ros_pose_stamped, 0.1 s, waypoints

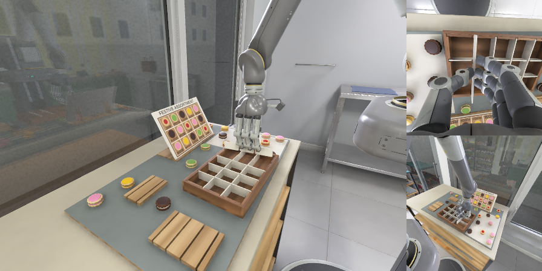R 443 106 99, -11 11 -99, -15 98 13, 0, tips 0 -11 176, 30 9 178, 0 9 178, -30 9 178. Base. Camera 123 677 414, 64 -65 -41, -72 -69 -1
pose: {position: {x: 0.4434, y: 0.1059, z: 0.0987}, orientation: {x: 0.080, y: -0.994, z: -0.060, w: 0.053}}
gripper: {position: 0.0000}
thumb: {thumb_x: 0.0000, thumb_y: -0.0112, thumb_z: 0.1755}
index: {index_x: 0.0303, index_y: 0.0092, index_z: 0.1781}
middle: {middle_x: 0.0000, middle_y: 0.0091, middle_z: 0.1782}
ring: {ring_x: -0.0303, ring_y: 0.0091, ring_z: 0.1782}
base: {forward: 0.0000, left: 0.0000, turn_left: 0.000}

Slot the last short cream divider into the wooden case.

pose: {position: {x: 0.4434, y: 0.1059, z: 0.0907}, orientation: {x: 0.079, y: -0.994, z: -0.060, w: 0.053}}
gripper: {position: 0.0009}
thumb: {thumb_x: 0.0000, thumb_y: 0.0096, thumb_z: 0.1650}
index: {index_x: 0.0303, index_y: -0.0017, index_z: 0.1726}
middle: {middle_x: 0.0000, middle_y: -0.0028, middle_z: 0.1730}
ring: {ring_x: -0.0303, ring_y: -0.0034, ring_z: 0.1733}
base: {forward: 0.0002, left: 0.0000, turn_left: 0.000}
